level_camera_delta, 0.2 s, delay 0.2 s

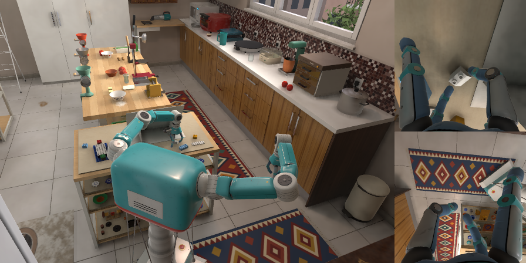R 456 972 1062, 0 100 1, -94 0 33, 18, tips 0 -16 123, 95 0 110, 0 16 123, -96 0 108. L -115 1169 1599, -1 100 1, -96 -1 28, 43, tips 0 28 123, 93 0 112, 0 -28 123, -96 0 109. Base. Camera 1202, 2 56 83, 100 -4 0

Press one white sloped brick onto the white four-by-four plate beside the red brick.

R500500500500500500501t500499499i502500498m500499499r500500500 L500500499500500500483t500489500i503500497m500512500r500500499
